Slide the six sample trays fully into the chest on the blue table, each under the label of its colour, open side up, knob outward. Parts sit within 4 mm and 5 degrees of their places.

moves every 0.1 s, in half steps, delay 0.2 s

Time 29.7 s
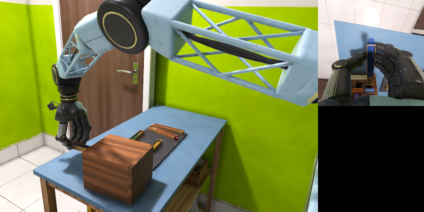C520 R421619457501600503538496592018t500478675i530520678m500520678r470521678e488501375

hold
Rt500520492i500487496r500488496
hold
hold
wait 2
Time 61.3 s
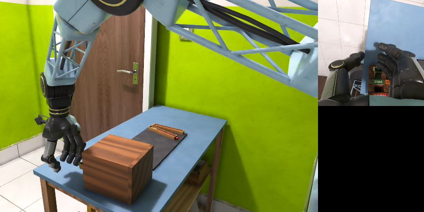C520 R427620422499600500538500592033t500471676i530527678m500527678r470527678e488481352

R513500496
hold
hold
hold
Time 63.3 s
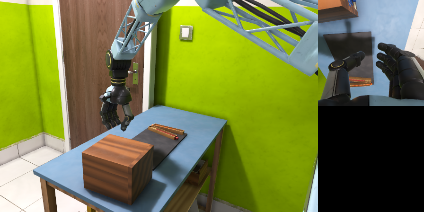C520 R467607484500600500410500543033t500471676i530527678m500527678r470527678e518474402

R599498574502426501500
R603500572502426501500
R604498570501426498500
R602500569501426498500
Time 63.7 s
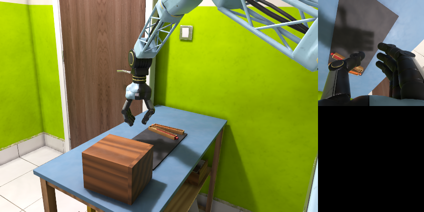C520 R487607499500600500400500491033t500471676i530527678m500527678r470527678e534473416

R600500564500426500500
R597504557500428500500
R581516547500436500500
R563534536502446501500e544524533
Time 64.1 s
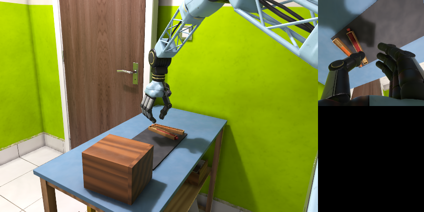C520 R508607512500600500419500442033t500471676i530527678m500527678r470527678e550474427

R543558522502462501500
R528572512500478500500
R513564506501490498500
R504544502
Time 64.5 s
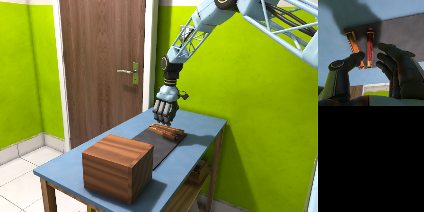C520 R518618518500600500439499421033t500471676i530527678m500527678r470527678e557481433

R500520500
R500506500
hold
hold
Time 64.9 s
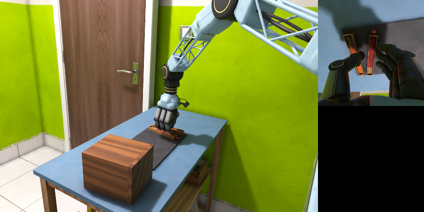C520 R518624518500600500440500420033t500471676i530527678m500527678r470527678e557485435

hold
hold
hold
R506500492499502502500
R513500487
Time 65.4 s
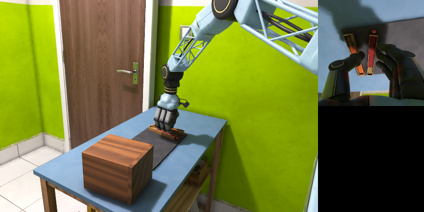C520 R518624518500600500440500420033t500471676i530527678m500527678r470527678e557485435

R517500484500504500500
R514500485
R508502488500502500500
hold
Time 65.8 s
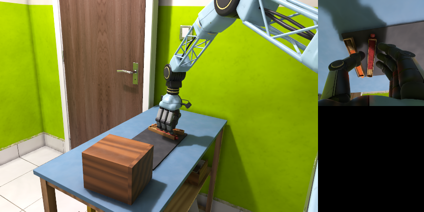C520 R521624516500600500439500421033t500471676i530527678m500527678r470527678e558482434

hold
hold
hold
hold
hold
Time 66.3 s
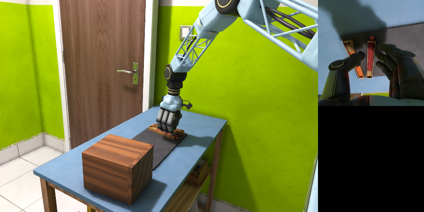C520 R521624515500600500438500421033t500471676i530527678m500527678r470527678e558481434

R500504500
R500512500
R500522500
R500526500
R500526500
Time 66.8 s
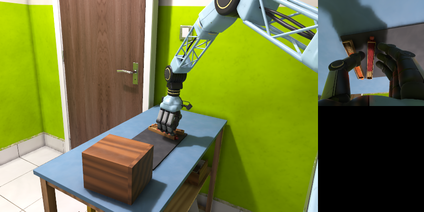C520 R521626515500600500438500421033t500471676i530527678m500527678r470527678e558483435

R500522500
R500514500
R500508500
R500504500
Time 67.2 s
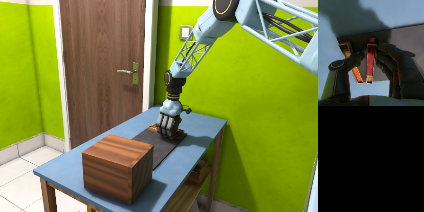C520 R521631515500600500438500421033t500471676i530527678m500527678r470527678e558486436

hold
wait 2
Rt500504500i500496500m500497500r500497500
Rt500505500i500494500m500496500r500495500
Rt500505500m500496500
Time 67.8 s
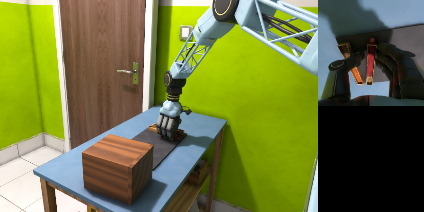C520 R521631515500600500438500421033t500471676i530526678m500527678r470527678e558486436

Rt500505500i500494500m500496500r500495500
Rt500505500i500494500m500496500r500495500
Rt500499500i500499499m500496500r500499500
Rt500499500i500500499m500495500r500501500
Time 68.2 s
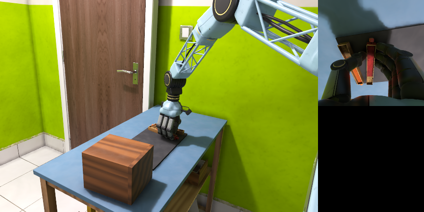C520 R521631515500600500438500421023t500476676i530521679m500522678r470522678e558486436

Rt500509497i500494498m500497499r500496499
Rt500519493i500489497m500494498r500491497
Rt500525490i500487496m500491496r500487496
R500492500i500487496m500490496
R501478498t500522491
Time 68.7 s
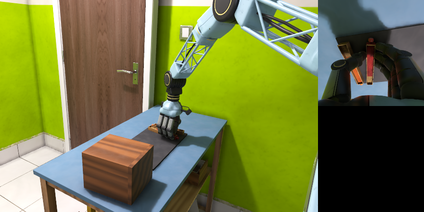C520 R521631515500600500438500421019t500477676i530519678m500520678r470521678e558486436

R494460495500504500500t500521491
R483448489500512500500
R460450478500524500500
R436466463500540500500
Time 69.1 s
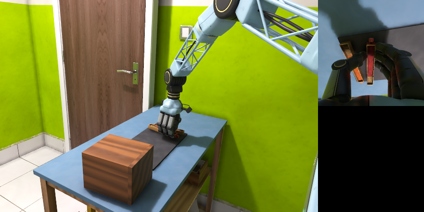C520 R521626514500600500437500423019t500478676i530519678m500520678r470521678e557481434

R412478453497556501500
R397486451497570501500
R392486452498578499500
R387488452500580500500e406504442
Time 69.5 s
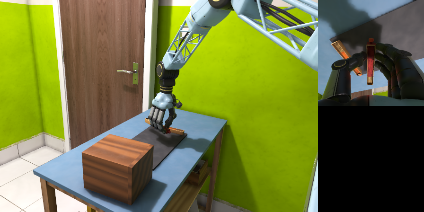C520 R506619507499600500415499447019t500478676i530519678m500520678r470521678e545477426

R387488452499580502500e411508442
R390488452499580502500
R393488455499580502500
R394490453500578500500
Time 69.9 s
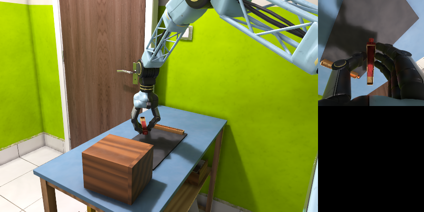C520 R484617497499600500400499502019t500478676i530519678m500520678r470521678e527479414

R395490454500578500500
R395488454502578501500
R398490453502578501500
R399488452501576503500
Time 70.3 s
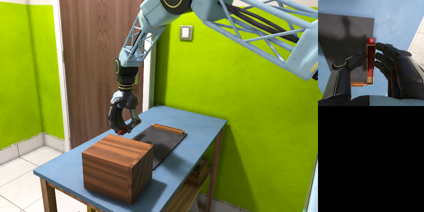C520 R462614487499600501417499555019t500478676i530519678m500520678r470521678e512484403

R402490451501574503500
R406490451500572500500i500486495e444542443
R410490448500570500500e443546440
R412490444502570501500
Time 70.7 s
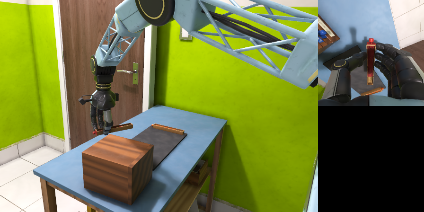C520 R441612478499600503457497590019t500478676i530519678m500520678r470521678e500491391

R415490442502570501500
R417490434502566501500
R418492423500560500500
R429490410500548500500
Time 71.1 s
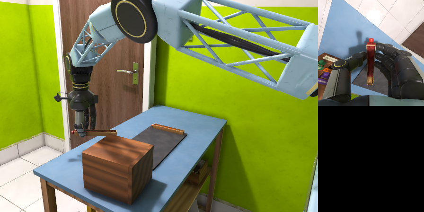C520 R424610466501600503506496600019t500478676i530519678m500520678r470521678e491499380

R446492406500534500500
R469494411499518502500
R490496421e486468435
R505498440500502500500e492468445
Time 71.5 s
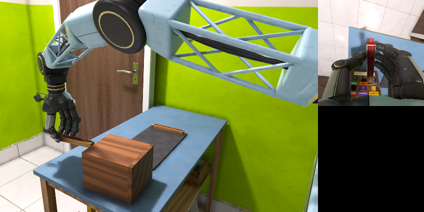C520 R410608448502600504537496593019t500478676i530519678m500520678r470521678e486499368

R511498461
R513498478
R513498491
R509498496
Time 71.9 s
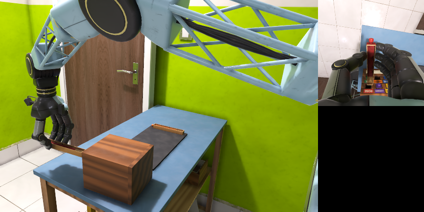C520 R411608437501600504538496592019t500478676i530519678m500520678r470521678e485493359

R504500497
hold
R500500500
hold
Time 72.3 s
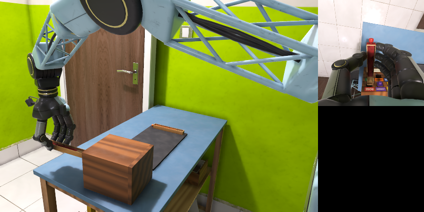C520 R413608436501600503538496592019t500478676i530519678m500520678r470521678e486492358

hold
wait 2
R502500501500502500500
hold
R504500500500504500500
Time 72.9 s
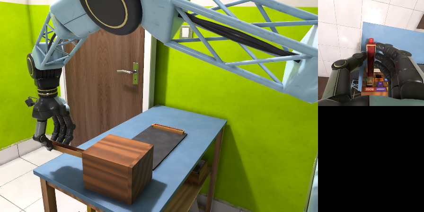C520 R413608436501600503539496592019t500478676i530519678m500520678r470521678e486492359

R510500498
R516500495
R519498494
R514498494t500520492i500485494
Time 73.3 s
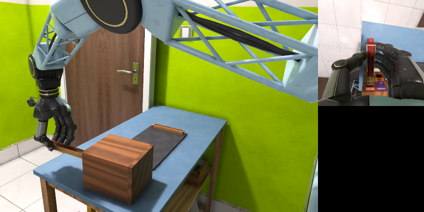C520 R415608435501600503540496591019t500478676i530519678m500520678r470521678e486490358

R511498496
R505500498
hold
hold
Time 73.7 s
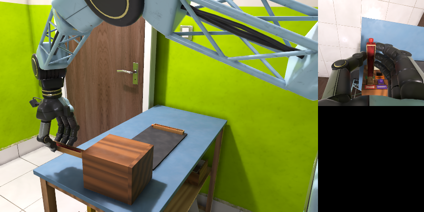C520 R417608434501600503540496591019t500478676i530519678m500520678r470521678e486488357

R508500497t500517494i500488496m500491497r500489497
R520500492t500515495i500489496m500493497r500490497
R537500485t500513496r500491497
R548498479t500512496i500491497m500494498r500492497
R554498478t500511496m500495498r500493497
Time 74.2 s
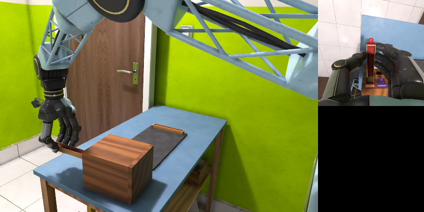C520 R421608433501600503540496591019t500477676i530519678m500520678r470520678e487485355

R552500477t500508497i500494498m500497499r500495498
R540500482t500503499i500498499m500499499r500498499
R528500489t500499500i500501500m500501500r500501500e504486484
R513500496
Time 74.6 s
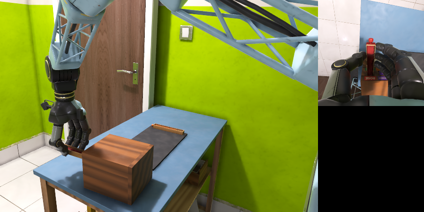C520 R431608429501600504540496591021t500476676i530519678m500520678r470521678e490476351

Ri500501500m500501500r500501500
Rt500499500m500501500r500501500
Rt500497500i500503500m500503500r500503500
Rt500496500i500504500m500504500r500504500
